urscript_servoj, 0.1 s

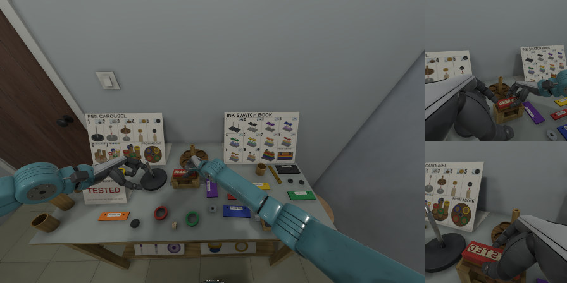R joints 42 -1 -53 64 22 -38 64, 550 120 101, 0 65 -76, 100 0 0, 17, tips 15 23 124, 15 66 125, 6 45 63. L joints 31 82 -45 126 71 -27 59, 413 230 249, 0 -67 -74, -100 -1 0, 34, tips 15 -13 125, 15 -81 125, 7 -44 74. Torso joints 407. Base. Camera 123 -2 653, 76 -2 -65, -2 -100 0
servoj([0.7382, -0.0226, -0.9278, 1.1089, 0.3780, -0.6599, 1.1247]) # right
rq_move(209) # right
set_thumb([0.015, 0.023, 0.124]) # right
set_index([0.015, 0.066, 0.125]) # right
set_middle([0.006, 0.045, 0.063]) # right
servoj([0.5344, 1.4249, -0.7900, 2.2043, 1.2359, -0.4693, 1.0354]) # left
rq_move(164) # left
set_thumb([0.015, -0.013, 0.125]) # left
set_index([0.015, -0.081, 0.125]) # left
set_middle([0.007, -0.044, 0.074]) # left
set_torso([0.407])
set_base([0.000, 0.000, 0.0000])

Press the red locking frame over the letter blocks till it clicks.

servoj([0.7356, -0.0229, -0.9285, 1.0980, 0.3799, -0.6478, 1.1200]) # right
rq_move(250) # right
set_thumb([0.018, 0.061, 0.109]) # right
set_index([0.021, 0.030, 0.109]) # right
set_middle([0.006, 0.045, 0.064]) # right
rq_move(163) # left
set_base([0.000, 0.000, -0.0003])
